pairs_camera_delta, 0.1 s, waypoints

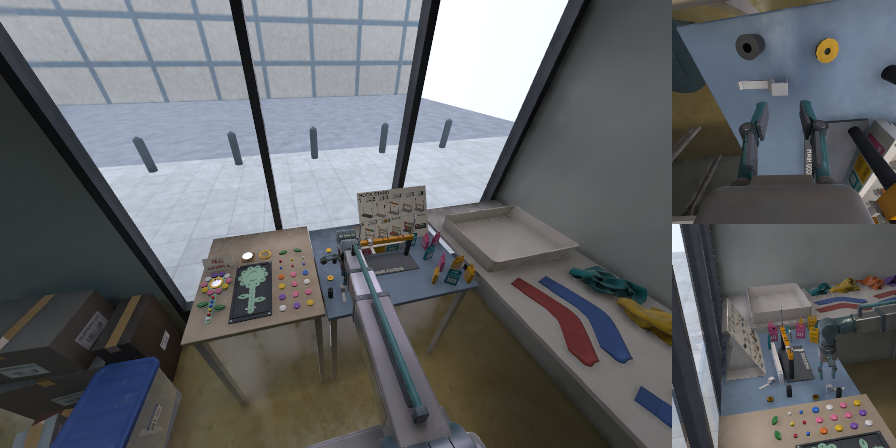R 41 240 1001, 0 80 60, -15 -59 79, 41. Base. Camera 823, 0 -80 -60

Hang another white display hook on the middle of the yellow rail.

position x=-10 y=+11 z=+0 rotation rx=+0.0 ry=+0.5 rz=+0.5 | base forward=+0 left=+0 turn_left=+0.0
